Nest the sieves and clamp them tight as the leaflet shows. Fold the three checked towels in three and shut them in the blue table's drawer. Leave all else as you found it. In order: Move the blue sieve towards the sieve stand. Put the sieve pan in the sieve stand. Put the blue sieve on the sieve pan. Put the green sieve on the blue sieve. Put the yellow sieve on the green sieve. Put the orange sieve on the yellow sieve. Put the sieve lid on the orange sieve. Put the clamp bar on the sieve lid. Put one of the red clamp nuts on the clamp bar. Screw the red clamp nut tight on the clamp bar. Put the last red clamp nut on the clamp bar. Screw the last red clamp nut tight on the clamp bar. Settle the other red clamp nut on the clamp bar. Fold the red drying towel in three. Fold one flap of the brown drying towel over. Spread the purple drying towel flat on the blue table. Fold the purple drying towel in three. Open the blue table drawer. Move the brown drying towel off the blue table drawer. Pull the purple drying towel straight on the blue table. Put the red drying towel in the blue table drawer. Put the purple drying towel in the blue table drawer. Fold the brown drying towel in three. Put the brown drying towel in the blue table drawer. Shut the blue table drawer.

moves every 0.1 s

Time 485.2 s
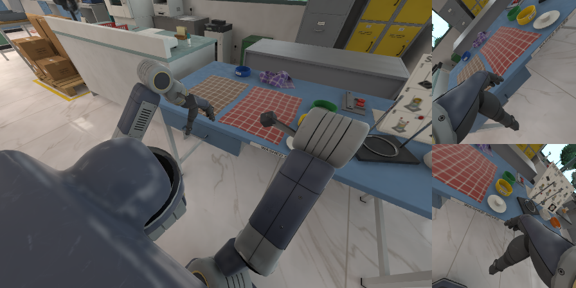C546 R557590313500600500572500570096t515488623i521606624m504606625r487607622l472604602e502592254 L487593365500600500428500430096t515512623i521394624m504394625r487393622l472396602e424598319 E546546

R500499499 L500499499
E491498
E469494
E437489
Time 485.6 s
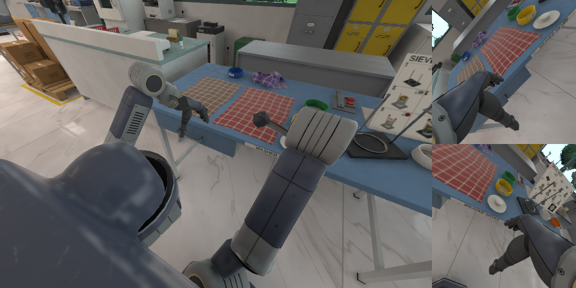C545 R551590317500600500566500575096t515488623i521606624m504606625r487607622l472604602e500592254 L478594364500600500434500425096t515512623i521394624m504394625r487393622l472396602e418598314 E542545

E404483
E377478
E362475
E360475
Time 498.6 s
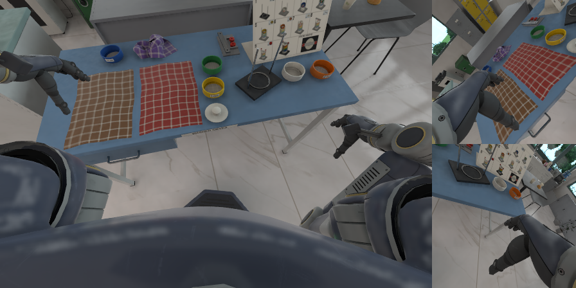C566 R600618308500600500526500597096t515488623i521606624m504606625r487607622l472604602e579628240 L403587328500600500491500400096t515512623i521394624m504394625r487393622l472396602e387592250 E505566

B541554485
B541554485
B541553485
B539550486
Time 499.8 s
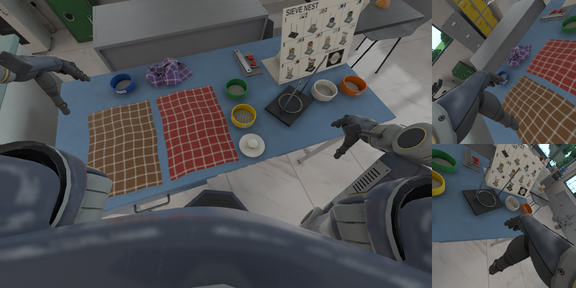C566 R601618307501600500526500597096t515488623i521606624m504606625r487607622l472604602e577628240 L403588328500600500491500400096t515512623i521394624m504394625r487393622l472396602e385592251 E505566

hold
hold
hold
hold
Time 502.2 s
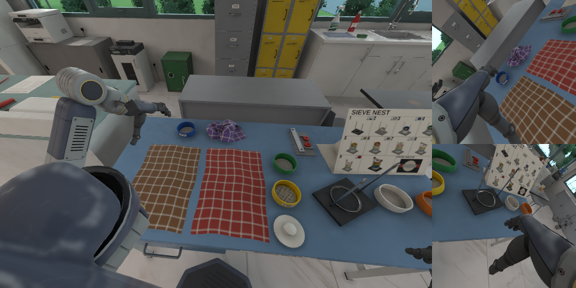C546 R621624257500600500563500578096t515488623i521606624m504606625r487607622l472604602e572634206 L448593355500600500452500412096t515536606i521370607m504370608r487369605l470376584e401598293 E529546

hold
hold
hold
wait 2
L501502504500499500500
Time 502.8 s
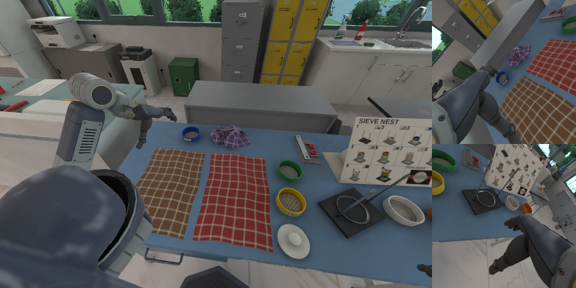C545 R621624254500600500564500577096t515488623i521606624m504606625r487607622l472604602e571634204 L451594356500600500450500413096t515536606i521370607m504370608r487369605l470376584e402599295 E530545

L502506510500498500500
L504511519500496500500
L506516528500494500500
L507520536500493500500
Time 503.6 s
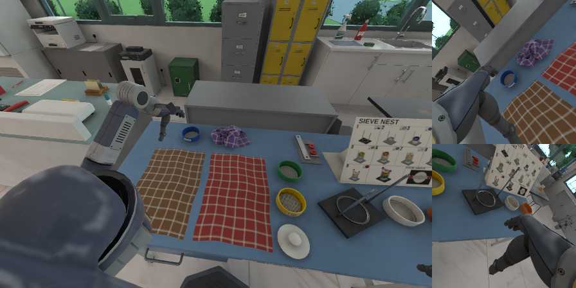C545 R621624254500600500564500577096t515488623i521606624m504606625r487607622l472604602e571634204 L456609383500600499467499406096t515536606i521370607m504370608r487369605l470376584e410601306 E530545

L508524542501491500500e516499520
L508524543501491501500e518498522
L508524543501491501500e519497522
L509524543501491500500e521496522
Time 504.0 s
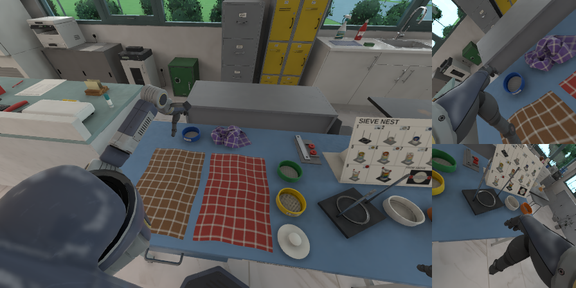C545 R621624254500600500564500577096t515488623i521606624m504606625r487607622l472604602e571634204 L459619400500600499478498402096t515536606i521370607m504370608r487369605l470376584e418599315 E530545

L508525542502491500500e522495522
R500500499 L508528539502493500500
L508530535501495500500
L508529530501496500500
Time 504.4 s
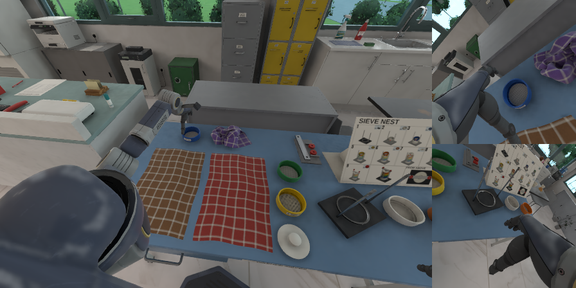C545 R621624254500600500564500577096t515488623i521606624m504606625r487607622l472604602e571634204 L463633420500600499490499401096t515536606i521370607m504370608r487369605l470376584e428597324 E530545

L507527523
L505520515
L502512508501499500500
L501505502
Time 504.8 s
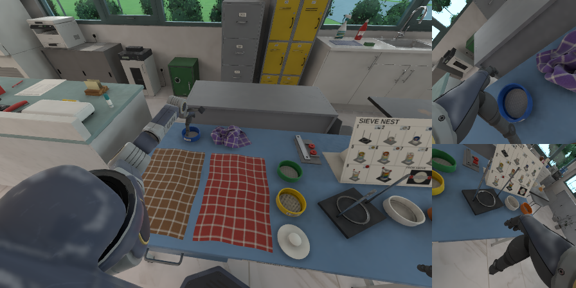C545 R621624254500600500564500577096t515488623i521606624m504606625r487607622l472604602e571634204 L465643427500600499492499400096t515536606i521370607m504370608r487369605l470376584e435597328 E530545

hold
L500499499
hold
hold
L500500499
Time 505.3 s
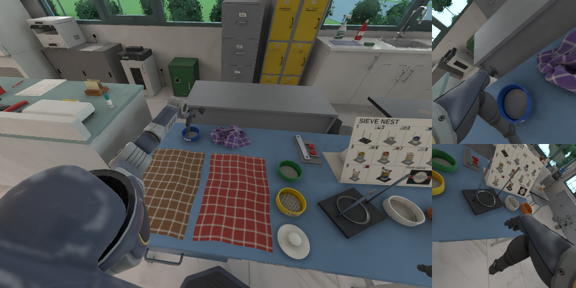C545 R621624254500600500564500577096t515488623i521606624m504606625r487607622l472604602e571634204 L465643427500600499492499400096t515536606i521370607m504370608r487369605l470376584e435597328 E530545

L499503499t500499500m500501500r500501500l500500499
L499507499t500499501i500500501
L499511499501500500500t500497503i500503503m500503503r500503503l500501502
L499513499t500496504i500503502m500501501
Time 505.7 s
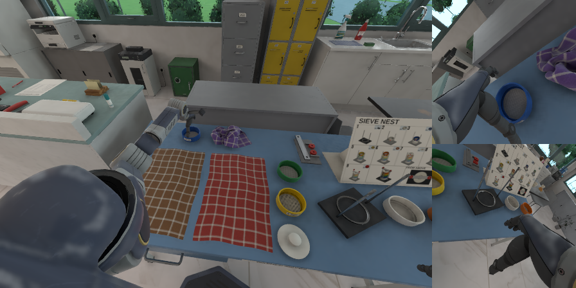C545 R621624254500600500564500577096t515488623i521606624m504606625r487607622l472604602e571634204 L465646428500600500492500400096t515535607i521371608m504371609r487371605l470378587e436598328 E530545

L499514498t500498502i500504503m500502502l501503503
L500513499t500497503i500505504m500505504r500505504
L500512499t500497503r500506504l501503503
L500510499t500497503i500504504m500505504r500506504l501502503
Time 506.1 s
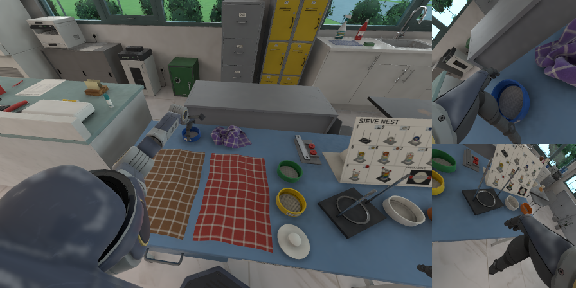C545 R621624254500600500564500577096t515488623i521606624m504606625r487607622l472604602e571634204 L465652428500600500493500400096t515531611i521377613m504376613r487376610l471381590e437600327 E530545

L500509498t500497503i500504504m500505504r500505504
L500506499t500497502i500505504m500505504l501504503
L500503499t500497501i500503502
Lt500497501
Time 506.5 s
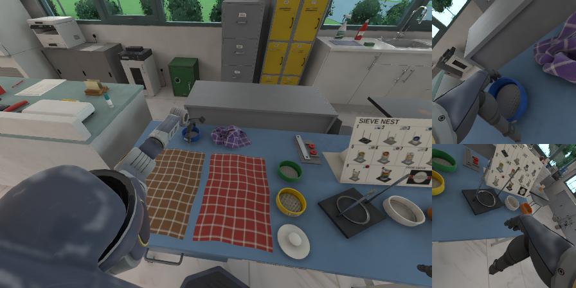C545 R621624254500600500564500577096t515488623i521606624m504606625r487607622l472604602e571634204 L465656427500600500492500400096t515527614i521382617m504381618r488381614l473386595e438601327 E530545

Lt500499500i500501500
Lt500499501
Lt500499501
hold
Li500499500
hold
L500498498
hold
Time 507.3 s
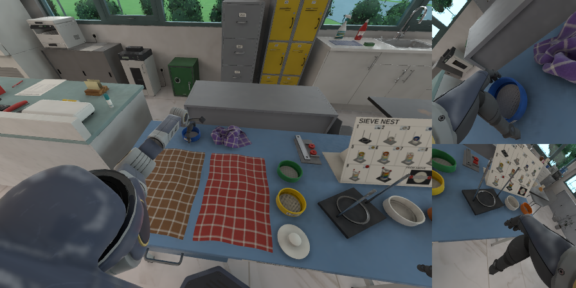C545 R621624254500600500564500577096t515488623i521606624m504606625r487607622l472604602e571634204 L465655427500600500493500400096t515524616i521382617m504382618r488381614l473387596e437601327 E530545

hold
hold
Lt500493504i500510506m500508505r500509505l499510507
Lt500488507i500514508m500512507r500512507
Li500513507m500512506r500512506
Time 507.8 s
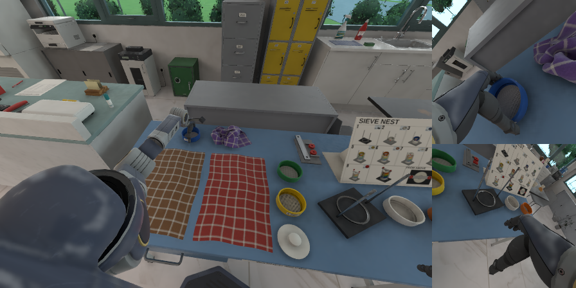C545 R621624254500600500564500577096t515488623i521606624m504606625r487607622l472604602e571634204 L465655427500600500493500400096t515518620i521390623m504391624r488391620l472398603e437601327 E530545

Lt500495503i500501500m500505503r500504502
Lt500503498i500502501m500499500r500504501
Lt500485505i500508503m500500499r500505500l499500500
Lt501476507i500512504m500503500
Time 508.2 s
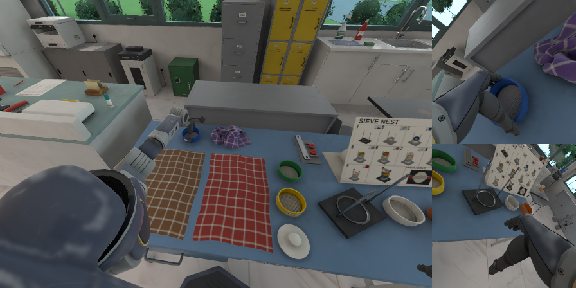C545 R621624254500600500564500577096t515488623i521606624m504606625r487607622l472604602e571634204 L465655427500600500492500400096t514518621i521391623m504394625r488397621l472400605e437601327 E530545

Lt501470507i500514504m500506501r500502500l500499500
Lt501473506
Lt501475505i499515505
Lt501477505i499516505m500506501
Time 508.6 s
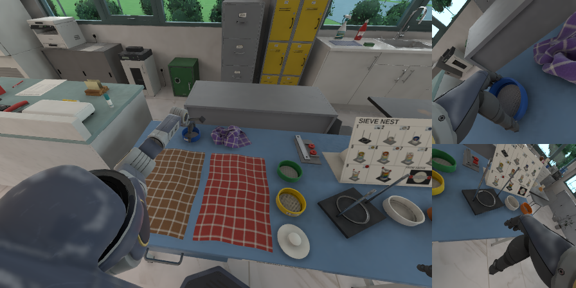C545 R621624254500600500564500577096t515488623i521606624m504606625r487607622l472604602e571634204 L465655427500600500492500400096t515515622i522390622m504394625r488398621l472399604e437601327 E530545

hold
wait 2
L499499498
L499497498
L500492499e496496501
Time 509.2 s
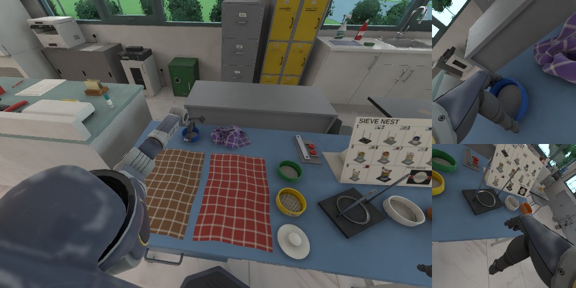C545 R621624254500600499564500577096t515488623i521606624m504606625r487607622l472604602e571634204 L465654427500600500493500400096t514516622i522391623m504395625r488398621l472399604e437601326 E530545

L500487499
L500483498
L500481495
L499479491
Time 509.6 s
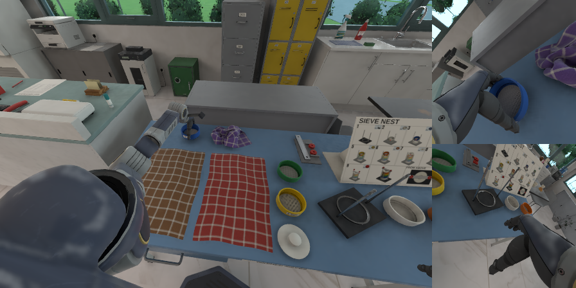C545 R621624254500600499564500577096t515488623i521606624m504606625r487607622l472604602e571634204 L465647426500600500493500400096t514516622i522391623m504395625r488398621l472399604e435600326 E530545

L498477486
L498477480
L499477474500501500500
L500480467500503499500e481507483
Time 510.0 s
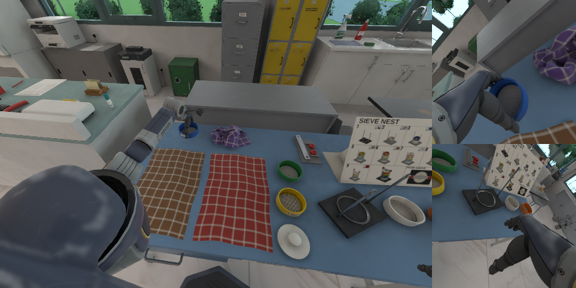C545 R621624254500600499564500577096t515488623i521606624m504606625r487607622l472604602e571634204 L464637417500600501492501400096t514516622i522391623m504395625r488398621l472399604e428601322 E530545

L501484461500504500500
L503488456499505500500
L504491453499505500500t502476505i498517505m500504500
L505493451499506500500
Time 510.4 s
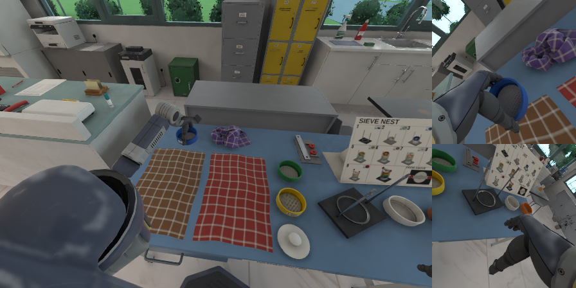C545 R621624254500600499564500577096t515488623i521606624m504606625r487607622l472604602e571634204 L465633398500600501485501401096t515516622i521391623m504395625r488398621l472399604e421608311 E530545

L505494450499507500500e489514471
L505494451499507500500e490513471
L505495451499506500500t501480505i499514505m501503501e493513471
L505495455499506500500t500486504i499512504m501502500e496513474
